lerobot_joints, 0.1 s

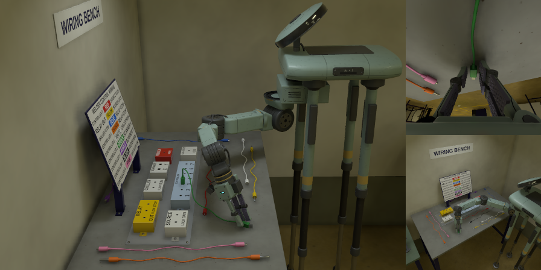R joints -32 95 -85 66 -67 83 125, 406 624 26, -37 19 -91, -46 -89 0, 25. Torso joints 599. Base. Camera 442 1975 877, 6 -93 -37, -100 -5 -3
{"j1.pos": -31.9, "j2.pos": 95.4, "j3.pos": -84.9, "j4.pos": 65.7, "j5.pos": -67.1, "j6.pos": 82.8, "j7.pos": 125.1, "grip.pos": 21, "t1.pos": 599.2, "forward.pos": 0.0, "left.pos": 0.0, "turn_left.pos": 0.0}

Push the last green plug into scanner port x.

{"j1.pos": -32.0, "j2.pos": 95.3, "j3.pos": -84.9, "j4.pos": 65.6, "j5.pos": -67.2, "j6.pos": 82.7, "j7.pos": 125.1, "grip.pos": 0, "t1.pos": 599.2, "forward.pos": -0.1, "left.pos": 0.2, "turn_left.pos": 0.0}
